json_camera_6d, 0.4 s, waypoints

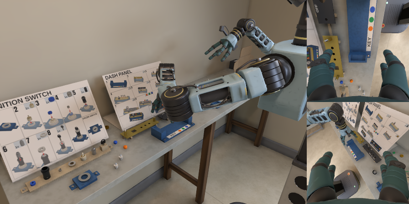R 315 -238 1130, -71 70 4, -21 -26 94, 112, tips 19 -66 131, 19 66 131, -19 66 131, -19 -66 131. L 55 59 1070, -1 90 43, 69 32 -65, 112, tips 19 66 131, 19 -66 131, -19 -66 131, -19 66 131. Base. Camera 1454, 1 -90 -44
{"right": {"position": [0.315, -0.238, 1.130], "rotation": [-0.671, -0.664, -0.330, -0.208, -0.260, 0.943], "gripper": 0.112, "thumb": [0.019, -0.066, 0.131], "index": [0.019, 0.066, 0.131], "middle": [-0.019, 0.066, 0.131], "ring": [-0.019, -0.066, 0.131]}, "left": {"position": [0.055, 0.059, 1.070], "rotation": [0.726, -0.290, 0.624, 0.688, 0.324, -0.650], "gripper": 0.112, "thumb": [0.019, 0.066, 0.131], "index": [0.019, -0.066, 0.131], "middle": [-0.019, -0.066, 0.131], "ring": [-0.019, 0.066, 0.131]}, "base": [0.000, 0.000, 0.000]}

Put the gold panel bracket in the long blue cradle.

{"right": {"position": [0.303, -0.236, 1.128], "rotation": [-0.678, -0.658, -0.329, -0.206, -0.259, 0.944], "gripper": 0.112, "thumb": [0.019, -0.066, 0.131], "index": [0.019, 0.066, 0.131], "middle": [-0.019, 0.066, 0.131], "ring": [-0.019, -0.066, 0.131]}, "left": {"position": [0.046, 0.065, 1.070], "rotation": [0.725, -0.297, 0.621, 0.689, 0.318, -0.652], "gripper": 0.112, "thumb": [0.019, 0.066, 0.131], "index": [0.019, -0.066, 0.131], "middle": [-0.019, -0.066, 0.131], "ring": [-0.019, 0.066, 0.131]}, "base": [0.047, 0.057, 0.004]}
